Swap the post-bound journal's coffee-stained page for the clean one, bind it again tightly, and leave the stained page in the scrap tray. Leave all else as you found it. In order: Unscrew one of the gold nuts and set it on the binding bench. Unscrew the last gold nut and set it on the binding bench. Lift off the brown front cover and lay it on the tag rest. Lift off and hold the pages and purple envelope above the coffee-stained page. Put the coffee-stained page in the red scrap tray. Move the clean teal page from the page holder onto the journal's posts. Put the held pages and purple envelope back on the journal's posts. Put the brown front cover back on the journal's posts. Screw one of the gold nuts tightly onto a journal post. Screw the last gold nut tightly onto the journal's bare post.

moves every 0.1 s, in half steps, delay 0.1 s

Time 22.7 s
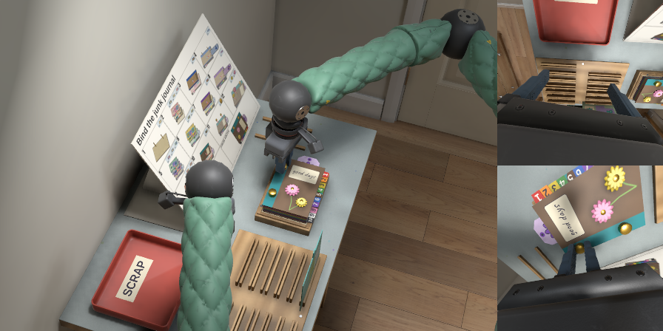C551 R524871545500600500455500410017e630828613 L485845469500600500548500588110e495821347

R502496499500390500500
R502496499502390501500
R502496499502392501500e489506495
R502496499500390500500
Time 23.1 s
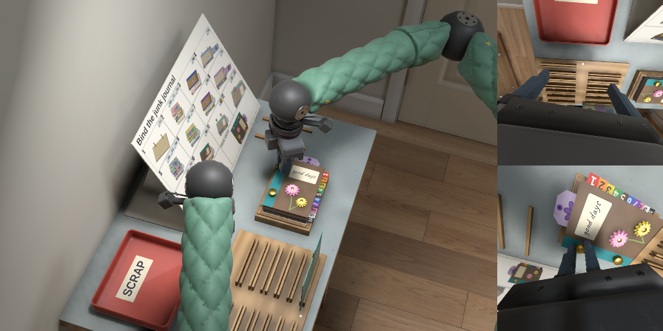C551 R524871545500600500546500411017e630829612 L485845469500600500548500588110e495821347

R502496499500390500500
R502496501500388500500
R502496499500392500500e494508498
R502498499500390500500
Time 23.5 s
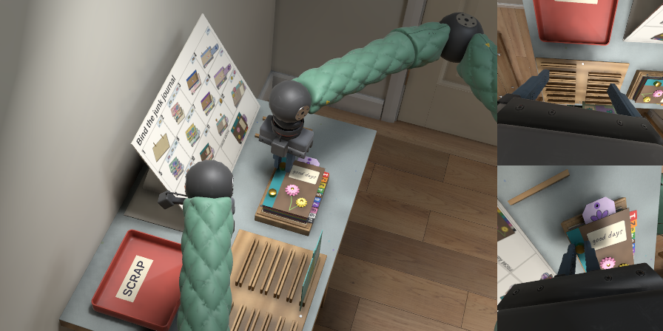C551 R524871545500600500593500464017e630830612 L485845469500600500548500588110e495821347

R502498499500392500500
R502498499500392500500
R502496499500392500500e489508495
R502496499500392500500
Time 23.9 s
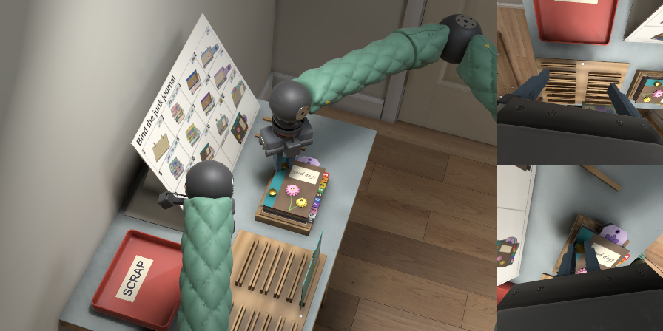C551 R524871545499600500589500546017e630831613 L485845469500600500548500588110e495821347

R502496499500390500500
R502496501500392500500e491506495
R502496501500392500500
R502496501500392500500
